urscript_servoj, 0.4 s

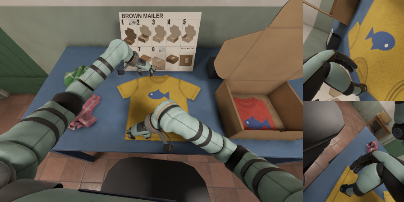R joints 33 13 -51 123 78 -106 20, 261 71 70, 0 0 -100, -5 100 0, 39, tips 13 13 104, 18 65 106, 3 65 105. L joints 54 25 -28 70 91 -83 -39, 597 90 72, 26 1 -97, -6 100 0, 40, tips 13 -13 105, 18 -65 106, 3 -66 105. Torso joints 254. Base. Head 6 52. Camera 125 8 566, 52 6 -85, 10 -100 -1
servoj([0.5806, 0.2254, -0.8901, 2.1442, 1.3531, -1.8502, 0.3556]) # right
rq_move(131) # right
set_thumb([0.013, 0.013, 0.104]) # right
set_index([0.018, 0.065, 0.106]) # right
set_middle([0.003, 0.065, 0.105]) # right
servoj([0.9434, 0.4444, -0.4869, 1.2234, 1.5900, -1.4546, -0.6801]) # left
rq_move(129) # left
set_thumb([0.013, -0.013, 0.105]) # left
set_index([0.018, -0.065, 0.106]) # left
set_middle([0.003, -0.066, 0.105]) # left
set_torso([0.254])
set_base([0.000, 0.000, 0.0000])
set_head([0.0987, 0.8991])

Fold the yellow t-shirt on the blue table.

servoj([0.5720, 0.2272, -0.8919, 2.0377, 1.3127, -1.7447, 0.2189]) # right
rq_move(130) # right
set_thumb([0.013, 0.013, 0.105]) # right
set_middle([0.003, 0.066, 0.105]) # right
servoj([0.9578, 0.3981, -0.4745, 1.0723, 1.5718, -1.3948, -0.8182]) # left
rq_move(128) # left
set_middle([0.004, -0.066, 0.105]) # left
